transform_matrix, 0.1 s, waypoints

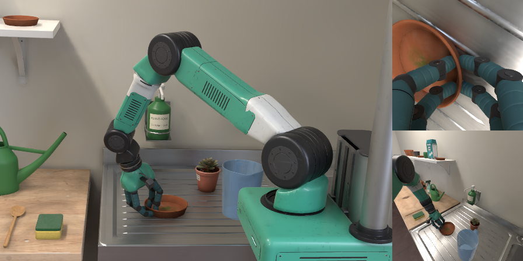R 342 -431 19, -35 -20 -92, 80 45 -40, 0, tips 18 -8 146, 18 8 146, -18 7 146, -18 -8 146. Camera 450 1277 752, -13 -95 -28, -99 12 5
matrix: -0.491 0.798 -0.351 0.342 0.871 0.449 -0.196 -0.431 0.001 -0.402 -0.915 0.019; gripper: 0.000; thumb: 0.018 -0.008 0.146; index: 0.018 0.008 0.146; middle: -0.018 0.007 0.146; ring: -0.018 -0.008 0.146

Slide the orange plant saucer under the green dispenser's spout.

matrix: -0.483 0.799 -0.359 0.342 0.875 0.441 -0.197 -0.431 0.001 -0.409 -0.912 0.027; thumb: 0.018 0.010 0.137; index: 0.018 -0.019 0.131; middle: -0.018 -0.018 0.131; ring: -0.018 0.019 0.131
